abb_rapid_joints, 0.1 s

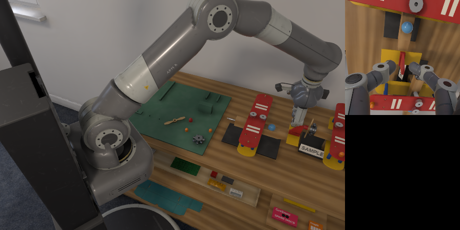R joints 10 45 -11 76 -2 65 -81, 720 -171 968, 11 6 -99, 79 60 12, 23, tips 0 -24 176, 30 125 157, 0 22 178, -30 124 157. Torso joints 773. Base. Camera -50 -518 1636, 40 63 -67, 84 -55 -2
MoveAbsJ [9.9,44.9,-10.8,75.9,-2.2,65.5,-80.7], vmax, fine, tool0;
g_MoveTo 23.3;
Set_thumb [0.0,-24.3,175.8];
Set_index [30.3,124.7,156.9];
Set_middle [0.0,22.3,178.1];
Set_ring [-30.3,124.4,157.1];
Set_torso [772.9];
Set_base [0.0,0.0,0.0];

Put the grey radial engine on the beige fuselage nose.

MoveAbsJ [9.8,39.8,-7.8,83.0,-4.9,64.5,-89.8], vmax, fine, tool0;
g_MoveTo 65.4;
Set_thumb [0.0,-46.7,175.8];
Set_index [30.3,125.7,156.2];
Set_middle [0.0,44.3,178.1];
Set_ring [-30.3,124.2,157.6];
